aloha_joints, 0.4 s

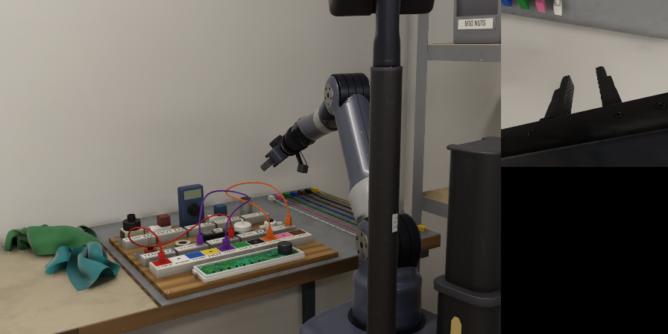R joints 23 43 66 46 26 102, 737 -209 145, 82 -1 -57, -20 93 -31, 34. Torso joints 424. Base. Camera -724 911 547, 79 -57 -22, -59 -81 -3
[0.398, 0.742, 1.145, 0.805, 0.447, 1.775, 0.31, 0.424, 0.000, 0.000, 0.000]

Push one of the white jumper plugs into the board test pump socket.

[0.430, 0.976, 0.907, 0.753, 0.431, 2.160, 0.31, 0.424, 0.000, 0.000, 0.000]
